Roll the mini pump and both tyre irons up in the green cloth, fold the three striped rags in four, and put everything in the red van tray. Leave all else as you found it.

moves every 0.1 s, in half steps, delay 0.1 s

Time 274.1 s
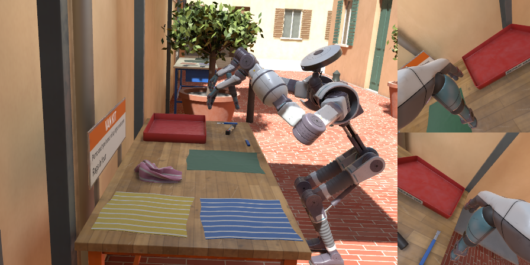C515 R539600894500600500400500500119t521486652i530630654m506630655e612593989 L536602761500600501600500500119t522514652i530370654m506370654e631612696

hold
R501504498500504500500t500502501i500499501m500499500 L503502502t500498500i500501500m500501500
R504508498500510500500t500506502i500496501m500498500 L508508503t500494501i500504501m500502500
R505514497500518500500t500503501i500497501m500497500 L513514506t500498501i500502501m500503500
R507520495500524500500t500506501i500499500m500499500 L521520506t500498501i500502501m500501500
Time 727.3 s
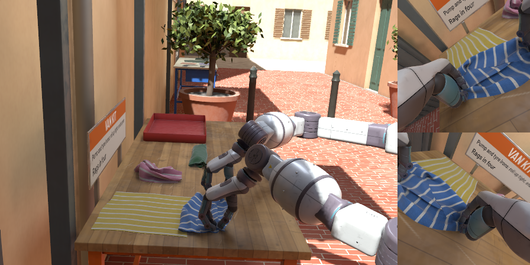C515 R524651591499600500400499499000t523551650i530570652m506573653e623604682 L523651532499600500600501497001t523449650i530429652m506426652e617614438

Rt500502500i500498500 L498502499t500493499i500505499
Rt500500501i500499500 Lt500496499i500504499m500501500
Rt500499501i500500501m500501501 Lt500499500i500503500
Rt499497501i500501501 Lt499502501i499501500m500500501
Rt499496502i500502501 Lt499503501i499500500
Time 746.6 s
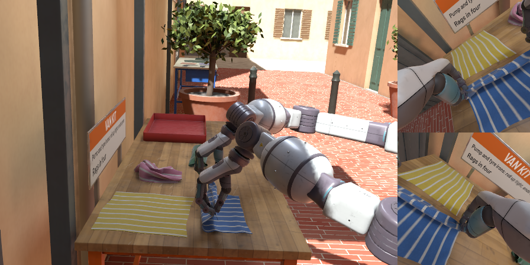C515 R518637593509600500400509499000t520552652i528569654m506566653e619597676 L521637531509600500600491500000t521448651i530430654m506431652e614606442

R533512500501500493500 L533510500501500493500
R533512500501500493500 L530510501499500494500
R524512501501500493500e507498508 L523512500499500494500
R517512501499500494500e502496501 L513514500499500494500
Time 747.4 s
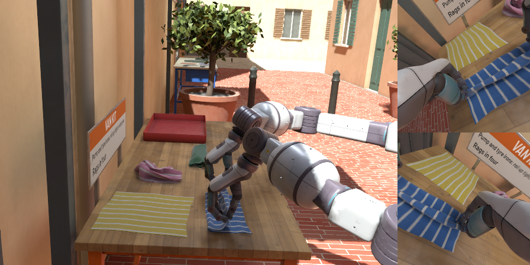C515 R526643593516599500401516499000t520552652i528569654m506566653e621599678 L529643530515599500599485500000t521448651i530430654m506431652e615608440

R492512501500500503500 L490512500500500503500
R492510501499500504500 L492510501501500506500
R490510500501500506500 L490510500501500506500
R487510500501500506500 L488512499499500504500
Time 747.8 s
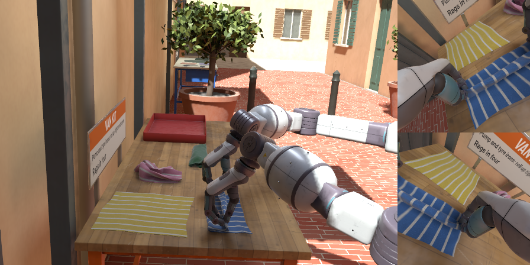C515 R524645593514599500401514499000t520552652i528569654m506566653e621600678 L527645531513599500599487500000t521448651i530430654m506431652e615610440

R486510499501500506500 L487512500499500504500
R484510500501500506500 L486510502501500506500
R484508500499500504500 L484506500501500506500
R484506500499500504500 L483506499501500506500
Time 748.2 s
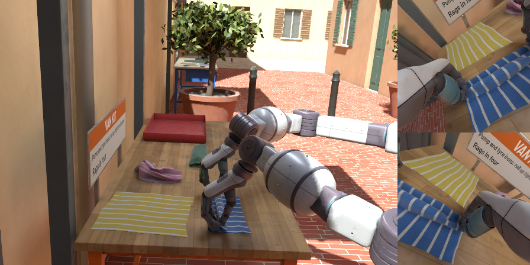C515 R521647593510600500400510499000t520552652i528569654m506566653e620602677 L523648530510600500600490500000t521448651i530430654m506431652e615611441

R487504500499500504500 L486504499
R490504500499500504500 L490502500500500503500
L494500501
L500500500499500502500
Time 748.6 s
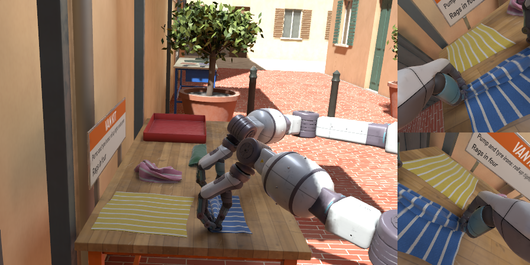C515 R518648593507600500400507499000t520552652i528569654m506566653e620603677 L521648530507600501600493500000t521448651i530430654m506431652e615612441

hold
L500500500
hold
hold
hold
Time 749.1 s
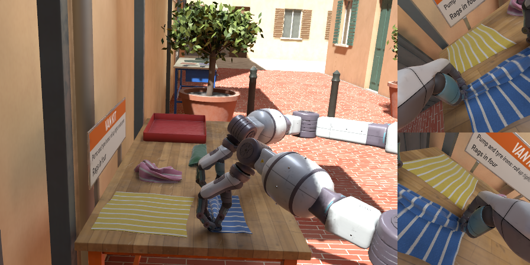C515 R518648593507600500400507499000t520552652i528569654m506566653e620603677 L520648530507600500600493500000t521448651i530430654m506431652e615612441

R503500500 L503498500
R507498501501500498500 L508498499501500498500
R514498501 L514498498500500497500
R517498501500500497500e504490508 L518498499500500497500e502492494
R520500500499500494500 L519498502501500496500e502494494
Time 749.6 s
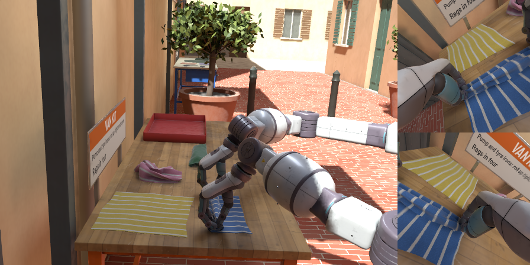C515 R520648593508600500400508499000t520552652i528569654m506566653e621602678 L523648530508600500600492500000t521448651i530430654m506431652e616611440

R520498500 L517498501e502496494
R518500499500500497500 L518500499500500497500
R518500499500500497500 L518502499500500497500
R520500500 L518500499500500497500
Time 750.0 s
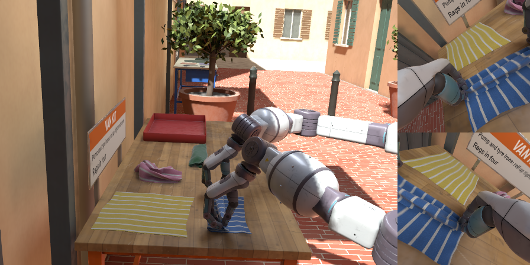C515 R525648593510599500401510499000t520552652i528569654m506566653e622601680 L527648530510599500599490500000t521448651i530430654m506431652e616611438

R520502500501500498500 L520500500500500497500
R520502500500500497500 L520502500
R518502499500500497500 L517502501500500497500
R514502501 L514502501
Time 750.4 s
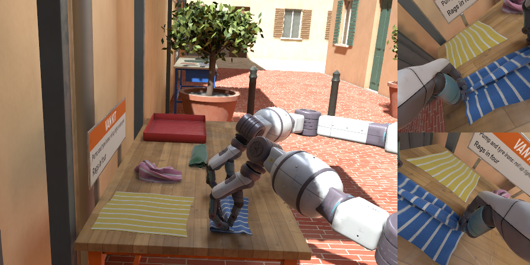C515 R529648593512599500401512499000t520552652i528569654m506566653e624602682 L531648530511599500599489500000t521448651i530430654m506431652e617611437

R510502500501500498500 L510502500
L506502499
hold
hold
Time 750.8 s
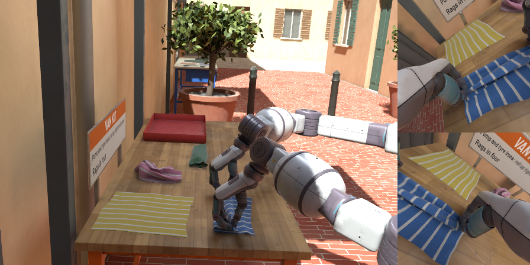C515 R531648593512599500401512500000t520552652i528569654m506566653e624602682 L533648530512599500599488500000t521448651i530430654m506431652e618611436

hold
R500488500500500503500 L497488500500500503500
R498474499499500507500 L493474499499500507500
R497458500500500510500 L493460499500500510500
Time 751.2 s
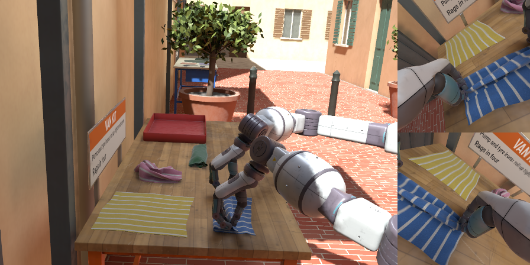C515 R531646593510600500400510500000t520552652i528569654m506566653e624601683 L532646530510600500600490500000t521448651i530430654m506431652e618610436

R499448502500500513500e508478509 L493450499500500513500e502476494
R500444500499500514500e512474514 L493446499500500516500e502474494
R503446500499500514500 L496444499500500516500e503478492
R502448501500500516500 L500448500499500514500e505482491
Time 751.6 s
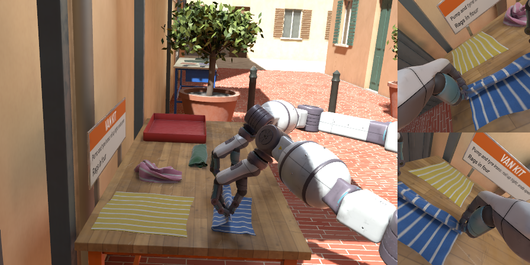C515 R530634593500600500400500500000t520552652i528569654m506566653e626596685 L531634530499600500600501500000t521448651i530430654m506431652e618606435

R503448500500500516500 L503446500499500514500e506480489
R507448501499500514500 L509448502500500516500e507482488
R513446500499500514500 L514448501502500514500
R520446500502500514500 L520446500500500516500
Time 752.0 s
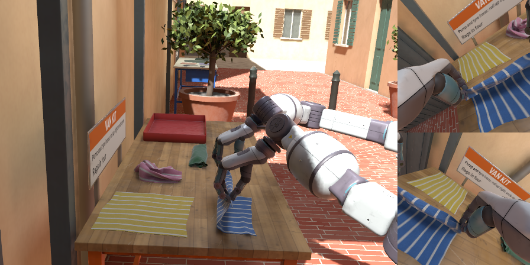C515 R531623593488599499401488500000t520552652i528568654m506566653e629593688 L532623531488599500599512500000t521448651i530430654m506432652e620602432

R526448500502500514500 L524446499499500514500
R528448499499500514500 L528450499499500514500
R530452501499500514500e521482519 L532452502500500516500e512480484
R533454500500500516500 L532452502500500516500
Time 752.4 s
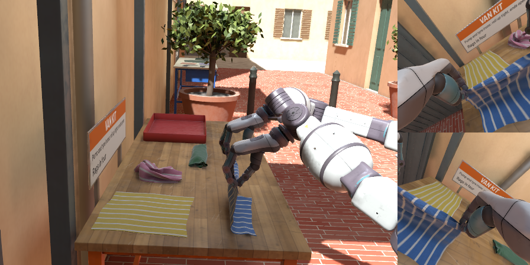C515 R537611593477597499403477500000t520552652i528568654m506566653e633590691 L537612530476597500597524500000t522448651i530430654m506432652e622598429

R536456500500500516500 L534454499500500513500
R536458500500500516500 L536460500500500513500
R538460500500500516500 L537460501500500516500
R543460501499500514500 L543460501499500517500
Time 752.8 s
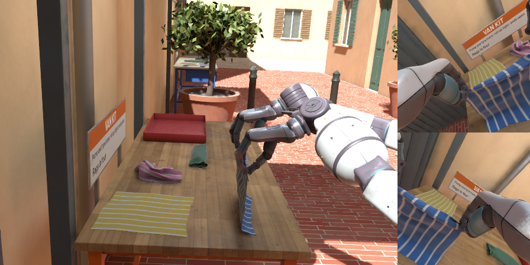C515 R544601593464593500407464500000t520552652i528568654m506566653e637588695 L545602531465594501594535500000t522448651i530430654m506432652e625596426

R547460502500500516500e525486520 L548458500499500517500e515480484
R553460501500500516500e525484520 L553460501500500516500e516478482
R553464501500500516500e524490519 L554464499499500514500
R551472500500500516500e522496517 L551472500499500514500
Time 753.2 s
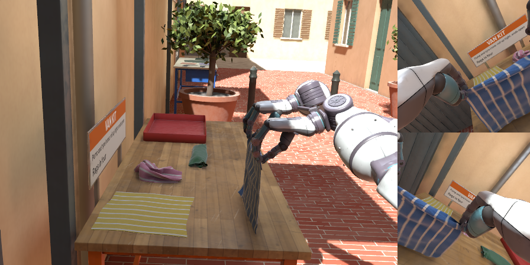C515 R555593593453588500412453500000t520552652i528568654m506566653e642586700 L556593530453588500588547500000t522448651i530430654m506432652e628592422

R546478500500500516500e522496517 L547478502500500516500
R541488499500500513500 L542488502499500514500
R536500500500500510500 L536498500500500510500
R530506501499500507500 L531506499499500507500
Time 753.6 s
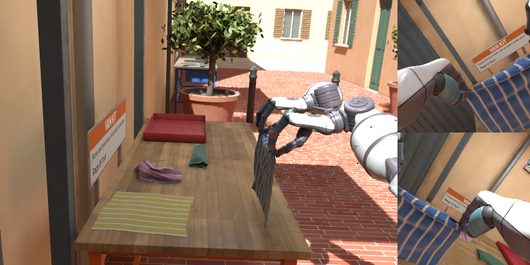C515 R564589593444583500417444500000t520552652i528568654m506566653e646586703 L565590530444583500583556500000t522448651i530430654m506432652e631592420

R528512499 L528510499
R526514500500500503500 L524514501500500503500
R520516500 L520516500
R508518499 L510518500
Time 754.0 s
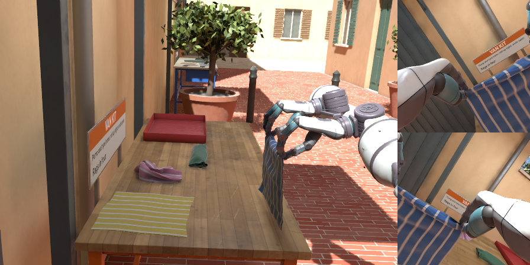C515 R570592593442581499419442500000t520552652i528568654m506566653e648588705 L570592531442581501581558500000t522448651i530430654m506432652e632594418

R497518500500500497500 L497516500500498497500
R487520500501500496500 L487520500499498494500
R482520501501500493500 L482520501499500494500e499504502
R477522500501500493500 L477522500499500494500e500506497
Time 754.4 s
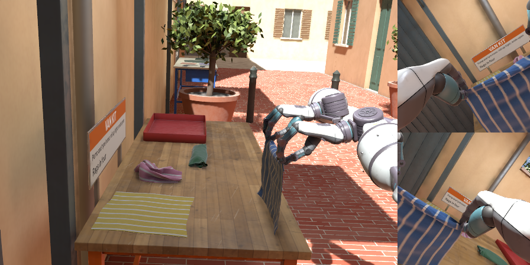C515 R568596593444583500417444500000t520552652i528568654m506566653e648589704 L568597531444583500583556501000t522448651i530430654m506432652e631595419

R476522499501500493500e495502496 L476522499501500493500e498508499
R472526501499500492500e492502494 L472528501500500490500e497510500
R466528501500500490500e489504491 L464528500500500490500
R460536499500500487500e485510490 L459534501499500489500
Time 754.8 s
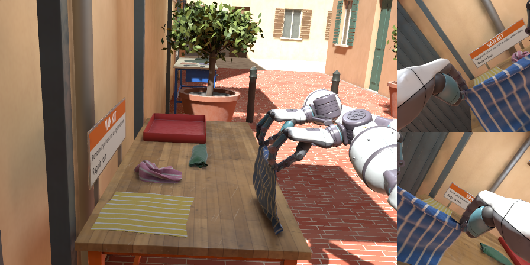C515 R562602593450587500413450500000t520552652i528568654m506566653e646590703 L562602531450587500587550501000t522448651i530430654m506432652e630597419

R454536500500500487500e481510485 L454536500500500487500
R452536500499500489500e483510486 L453538498501500488500
R452536500500500490500e481510485 L451538497501500488500
R453536498501500488500e478508483 L453536498500502490500
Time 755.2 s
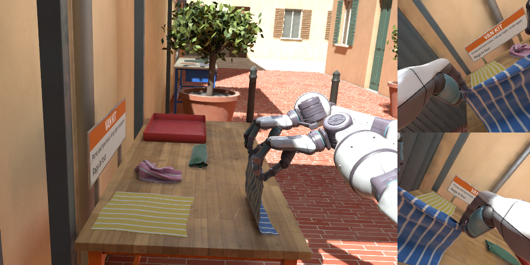C515 R552611593458591500409458500000t520552652i528568654m506566653e641592700 L552611530458591500591542501000t522448651i530430654m506432652e628600422

R453536498500500487500e481510488 L454536500500500490500
R454536500499500489500e483510486 L454536500501500488500
R456538501500500490500 L453536501501500488500
R453538501500500490500 L453538498500500490500
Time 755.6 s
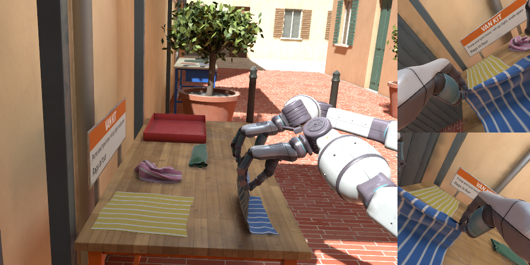C515 R542619593467594500406467500000t520552652i528568654m506566653e637594696 L542619531467594500594533501000t522448651i530430654m506432652e626603425

R453540498500500490500 L453540498500500490500
R454538500499500492500 L454540500500500490500
R454538500499500492500e481508482 L454538500500500490500e488508516
R456536501500500490500e480504480 L457536499500500490500e488506516
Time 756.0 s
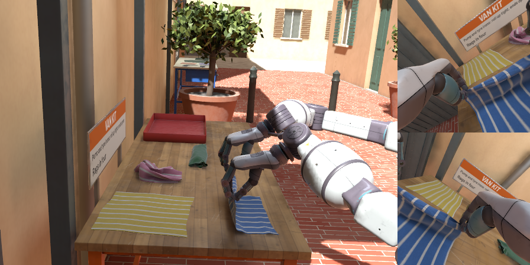C515 R532628593475597500403475500000t520552652i528568654m506566653e632597691 L532628530475597500597525501000t522448651i530430654m506432652e623606429

R460532499500500490500e481506482 L460534499500500490500e487508520
R464530500500500490500 L464530500499500492500e487510520
R466528501499500492500 L467528500501500493500e488510519
R470524499499500494500 L470524499501500493500e490508515
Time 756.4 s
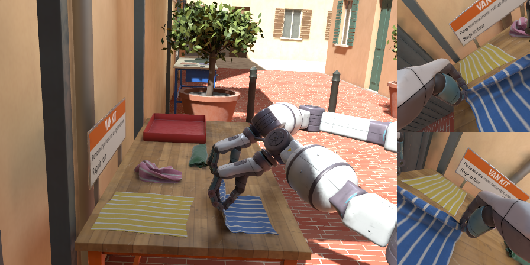C515 R524635593483599500401483499000t520552652i528568654m506566653e628598687 L524635530482598500598518501000t522448651i530430654m506432652e620608433

R474524500501500496500 L473524499e492508514
R474522500 L474520500500500497500e492508514
R476522499500500497500 L474522500500500497500e493504509
R474520500500500497500 L474520500500500497500e494502508
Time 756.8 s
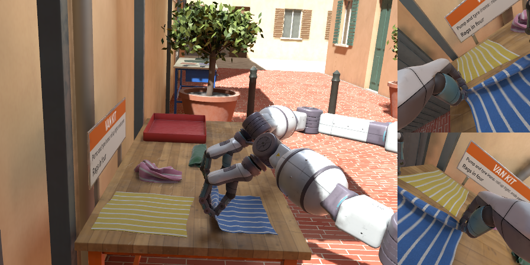C515 R518640593486599500401486499000t520552652i528568654m506566653e625600683 L518640530486599500599514501000t522448651i530430654m506432652e618609436

R476520501501500496500 L477520500501500496500e493508512
R477516500 L479516501501500496500e494510513
R480516500500500497500 L480518500500500497500e493504512
R483516499500500497500 L481516498500500497500
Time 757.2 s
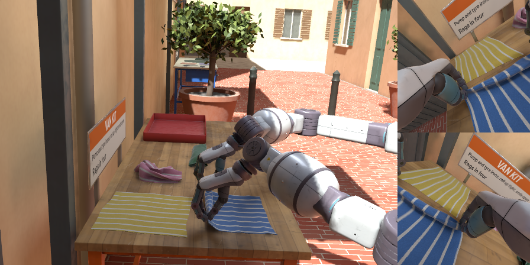C515 R513644593489599500401489499000t520552652i528568654m506566653e622601680 L514644530489599500599511500000t522448651i530430654m506432652e616610439

R483516499500500497500 L483516499500500497500
R483512499500500497500 L484512500500500497500
R487510500501500496500 L487510500501500496500
R492508501500500497500 L492506501
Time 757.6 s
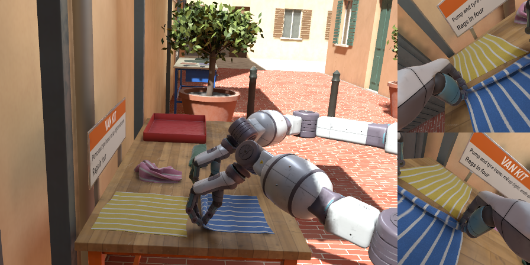C515 R510647593492600500400492499000t520552652i528568654m506566653e620602677 L510647530492600500600508500000t522448651i530430654m506432652e614611442

R494504501 L494504501
L497502500500500500500
hold
R500500500501500498500
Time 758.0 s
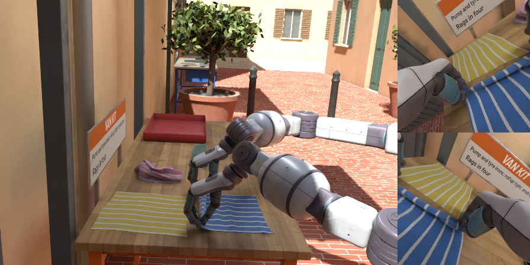C515 R509647593492600500400492499000t520552652i528568654m506566653e620603677 L510647530493600500600507500000t522448651i530430654m506432652e614611442

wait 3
Lt503482493i500514495
Rt503516494i501488495m500497498 Lt502486495i500511496m501502499
Rt502503499i501496499m500501501 Lt502488496i500510497m500501500
R497500500t501492501i501503500m500505501 L497502500t501493497i499507497m500501500
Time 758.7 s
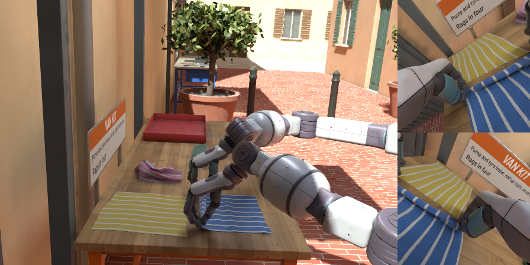C515 R509647593493600500400493499000t521552652i530569654m506567653e620603677 L510647530493600500600507500000t522448651i530430654m506431653e614611442

R494500501i500502500m500504501 L496502499t500502500i499502499m500499501
R493502499t501489502i500506501m500507501 L493500499t500510501i500495500m500494501
R491500498t500496501i500503501m500503501 L490500500t500509502i500497501m500497501
R488500499t500495500i500505500m500505500 L487500500t500510502i500494501m500495501
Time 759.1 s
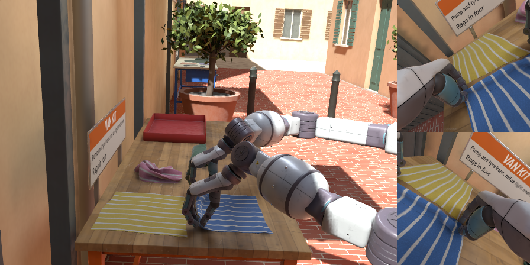C515 R508647593493600500400493499011t521542653i530573655m506574655e619603676 L508647530493600500600507500008t522455653i530427654m506427654e614611443

R484500500t500499500i500501500m500501500 L487500500t500504501i500498501m500498501
R479500501t500497500i500504500m500504500 L482498501t500505500i500495500m500495500
R476498501t500499500i500502500m500501500 L474498500t500501500i500499500m500499500
R474498500t500496500i500505500m500504500e491494485 L473498502t500503500i500497500m500497500
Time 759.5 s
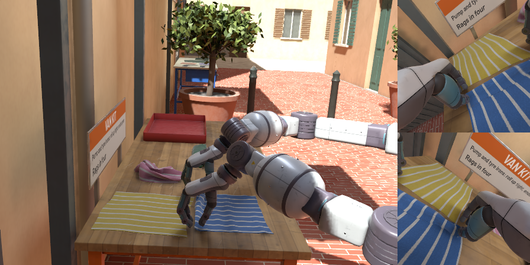C515 R503647593493600500400493499017t521539653i530577655m506577655e617603673 L504647530493600500600507500018t521461653i530423655m506423655e612611446

R477496500t500499500i500501500m500501500e490492484 L477498500t500501500i500499500m500499500
R486492499t500496500i500503500m500504500 L486494499t500504500i500496500m500496500
R494490501t500499500i500501500m500501500 L494490501t500501500i500499500m500499500
R497480500t500496500i500504500m500504500 L499478502t500504500i500497500m500497500
